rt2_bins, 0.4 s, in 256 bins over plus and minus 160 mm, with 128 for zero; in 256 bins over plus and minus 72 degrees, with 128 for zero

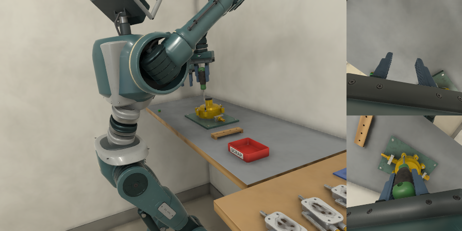R 363 39 213, 1 1 -100, -59 80 0, 33. L 483 402 135, 0 0 -100, 50 -87 0, 50. Base. Camera -234 -866 380, 41 87 -29, 88 -45 -11

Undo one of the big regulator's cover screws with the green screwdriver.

0 127 128 128 129 129 219 255 128 128 128 128 128 128 138 128 128 128
